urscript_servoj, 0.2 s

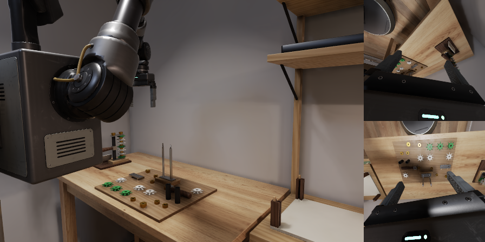R joints 152 -5 -135 101 -27 52 -159, 456 -20 386, 0 0 -100, 0 100 0, 110. L joints 24 108 -24 116 -58 24 49, 383 529 263, 31 -29 -91, 90 38 19, 110. Torso joints 801. Base. Camera -258 -667 418, 84 53 -11, 53 -84 -2
servoj([2.6456, -0.0858, -2.3551, 1.7641, -0.4742, 0.9026, -2.7783]) # right
rq_move(0) # right
servoj([0.4233, 1.8933, -0.4208, 2.0253, -1.0201, 0.4199, 0.8527]) # left
rq_move(0) # left
set_torso([0.801])
set_base([0.000, 0.000, 0.0000])

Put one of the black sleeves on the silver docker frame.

servoj([2.6432, -0.0864, -2.3563, 1.7646, -0.4741, 0.8998, -2.7788]) # right
servoj([0.5975, 1.7831, -0.6016, 2.0578, -0.9754, 0.3577, 0.4961]) # left
set_torso([0.802])
set_base([0.000, 0.000, 0.0003])
